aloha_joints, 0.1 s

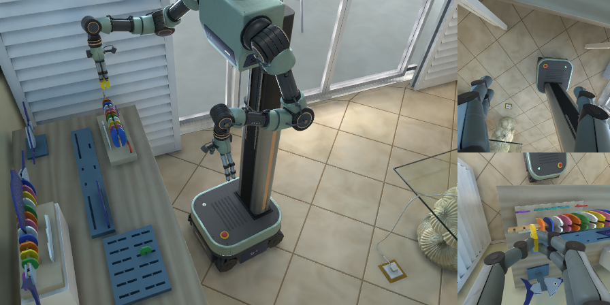R joints 16 40 87 52 -102 -81, 485 -428 263, 3 21 -98, 14 97 21, 0, tips 0 -6 144, 12 12 147, -12 11 147. L joints -27 12 138 11 -110 99, 258 257 220, 0 0 -100, 0 -100 0, 126, tips 0 75 145, 12 -74 147, -12 -74 147. Torso joints 918. Base. Camera 794 1176 1375, -37 -59 -72, -86 50 3
[-0.466, 0.210, 2.401, 0.200, -1.921, 1.735, 1.00, 0.000, 0.075, 0.145, 0.012, -0.074, 0.147, -0.012, -0.074, 0.147, 0.279, 0.701, 1.520, 0.909, -1.779, -1.408, 0.00, 0.000, -0.006, 0.144, 0.012, 0.012, 0.147, -0.012, 0.011, 0.147, 0.918, 0.000, 0.000, 0.000]

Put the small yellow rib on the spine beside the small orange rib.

[-0.468, 0.203, 2.404, 0.193, -1.922, 1.730, 1.00, 0.000, 0.075, 0.145, 0.012, -0.074, 0.147, -0.012, -0.074, 0.147, 0.278, 0.704, 1.518, 0.911, -1.778, -1.410, 0.00, 0.000, 0.004, 0.139, 0.012, -0.002, 0.141, -0.012, -0.003, 0.141, 0.918, 0.000, 0.000, 0.001]
